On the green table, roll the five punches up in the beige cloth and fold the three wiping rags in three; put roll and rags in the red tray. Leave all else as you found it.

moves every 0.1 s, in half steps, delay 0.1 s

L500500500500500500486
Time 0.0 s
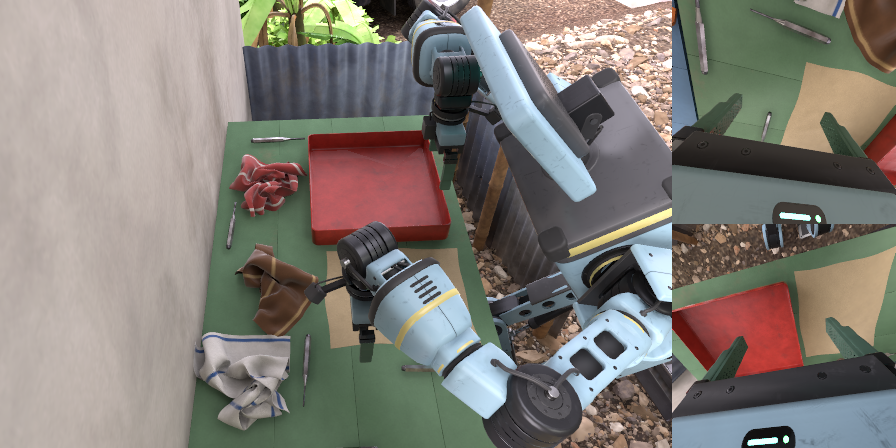C548 R551696468501600501505501400110e550656543 L509717384500600500494500600110e559675327

L516508499
L538520496500500500473
L562532493500502500500
L578540492500502500472
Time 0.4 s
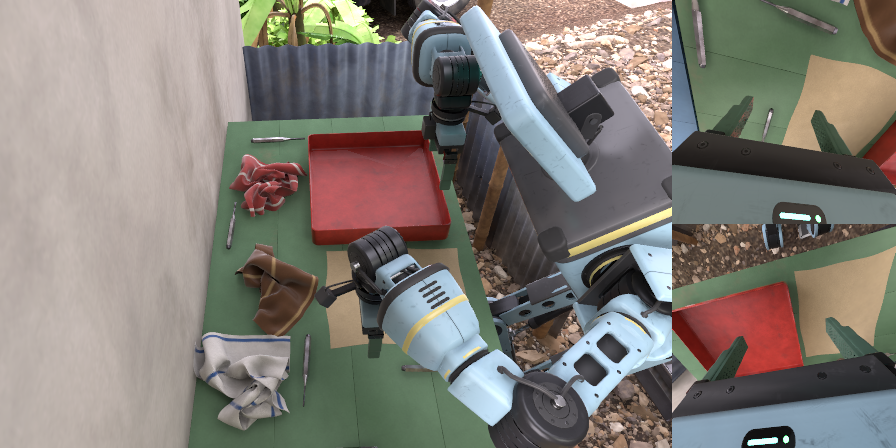C548 R551696468501600501505501400110e550656543 L517721383500600499495501600075e563677323

L585544490
L587546490500502498479e542516458
L578540492
L566532493502502500500
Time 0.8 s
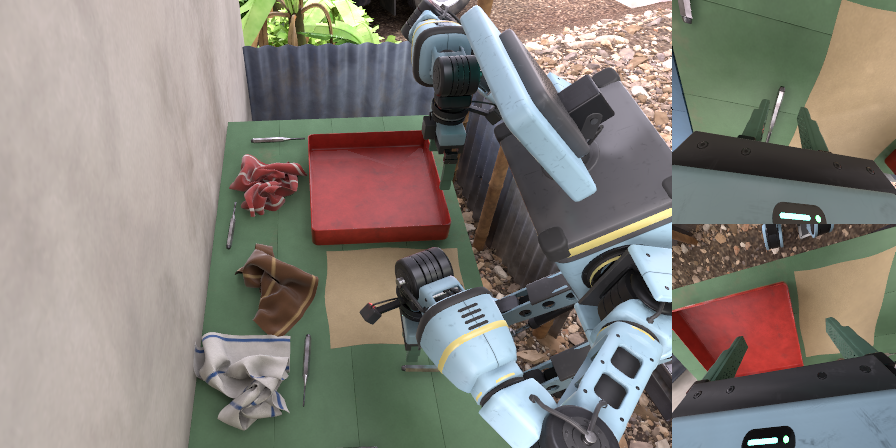C548 R551696468501600501505501400110e550656543 L535731381500600499496501600039e571681314

L544524496
hold
hold
hold
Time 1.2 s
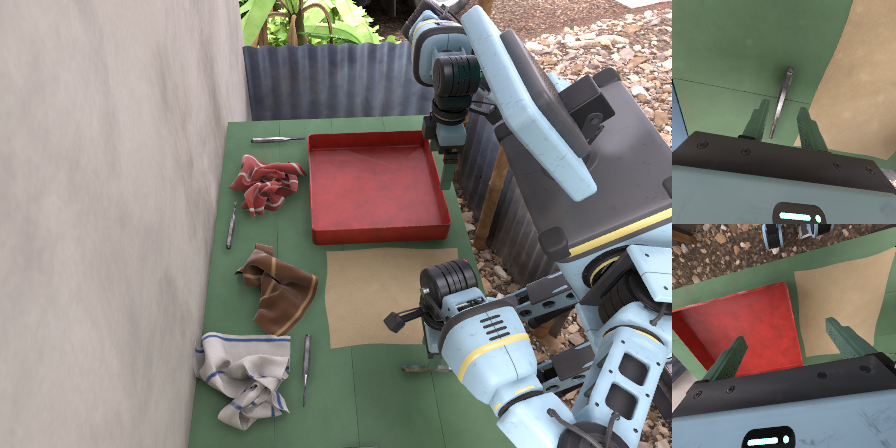C548 R551696468501600501505501400110e550656543 L540734381499600500496500600039e574683312

L500502500
L500514498
L500530498500502498497
L500542498
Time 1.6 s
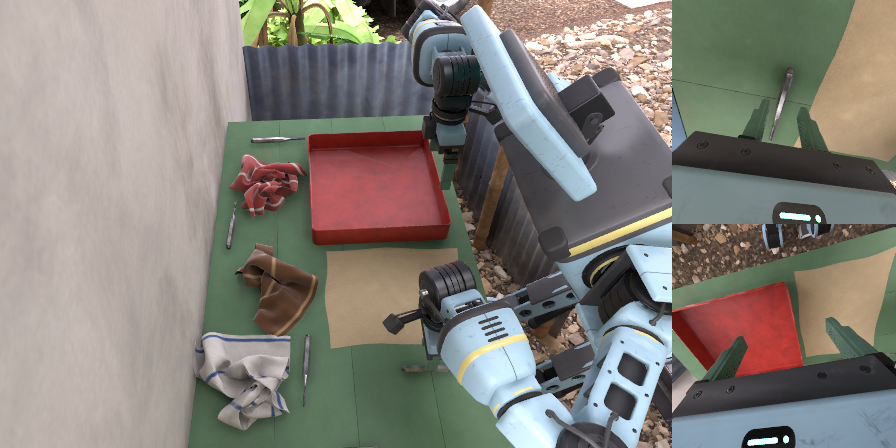C548 R551696468501600501505501400110e550656543 L541737381500600500497500600039e574684311

L498546500500504500500
L500542500
L500534498
L500520500
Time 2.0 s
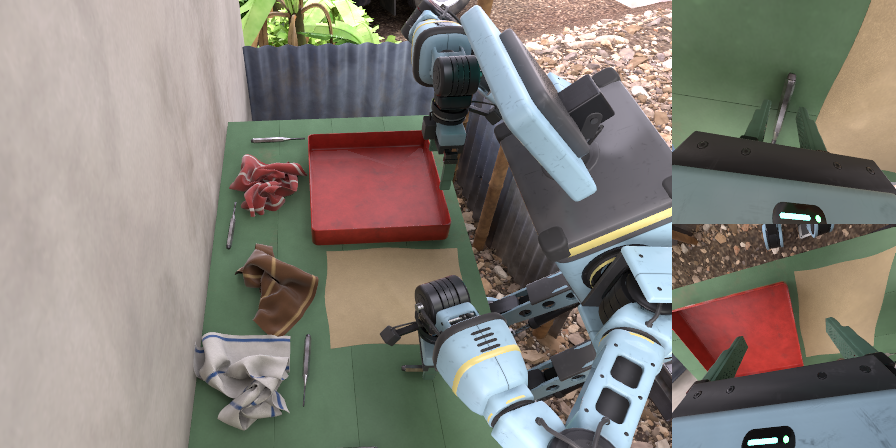C548 R551696468501600501505501400110e550656543 L540746381500600500499500600036e574689311

Le500492500
L500500500500502500500
hold
hold
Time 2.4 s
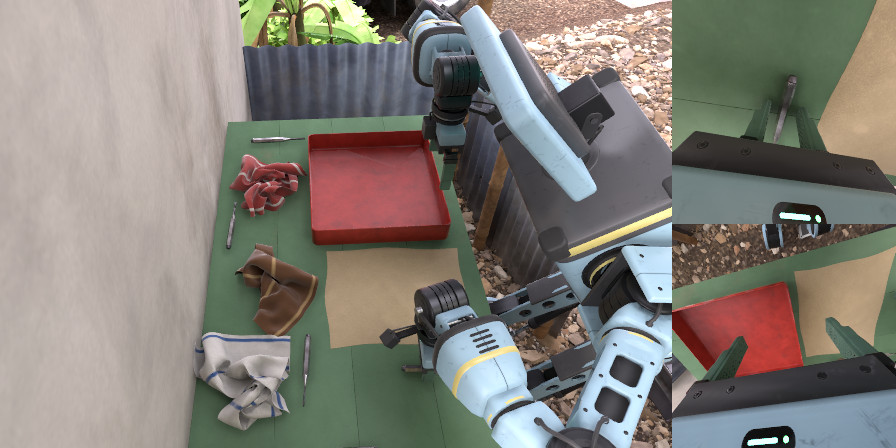C548 R551696468501600501505501400110e550656543 L540747381500600500500500600036e574688311

hold
L500500500500500500463
hold
hold
hold
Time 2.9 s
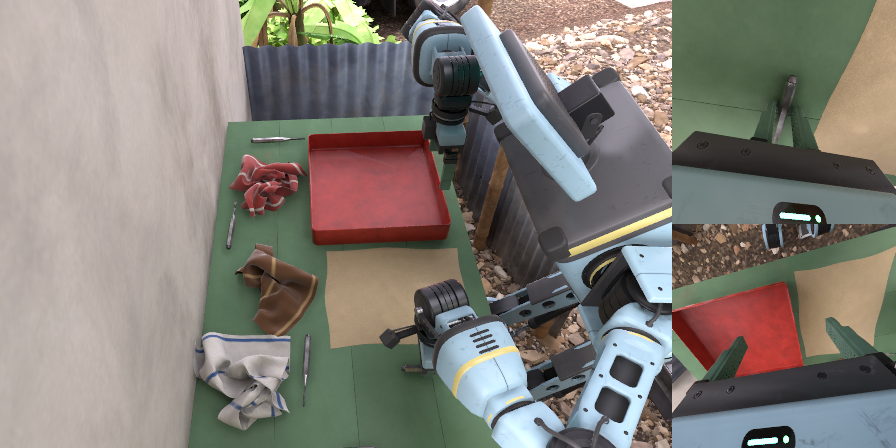C548 R551696468501600501505501400110e550656543 L540747381500600500500500600013e574688311

hold
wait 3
L500484504500504500500
L498466506500512500500
L496460510500516500500
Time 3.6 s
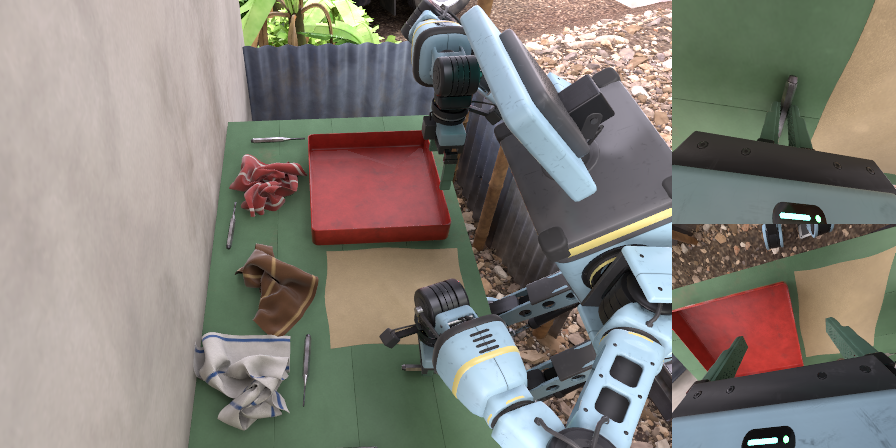C548 R551696468501600501505501400110e550656543 L540745381500600500502500600013e573686312

L495466512500518500500
L493480514500520500500
L491492516500522500500
L489500522500526500500
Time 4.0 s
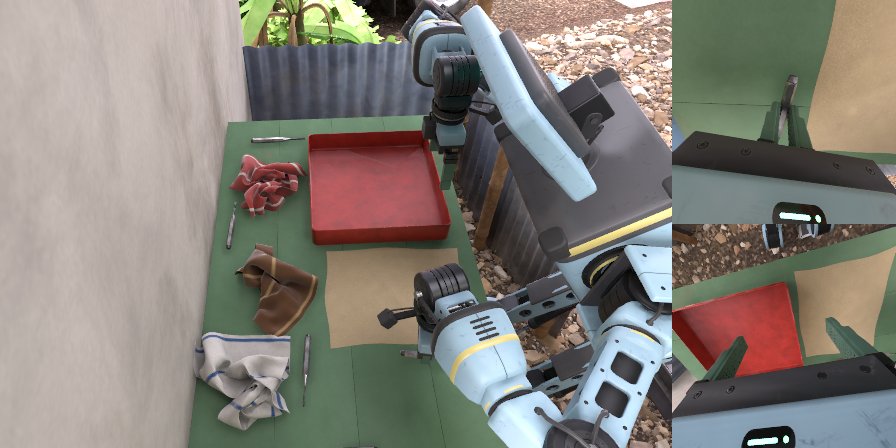C548 R551696468501600501505501400110e550656543 L539739384500600500517500599013e570684314

L487500527500528500500
L483500529500528500500
L483500531500530502500
L480500535500534502500
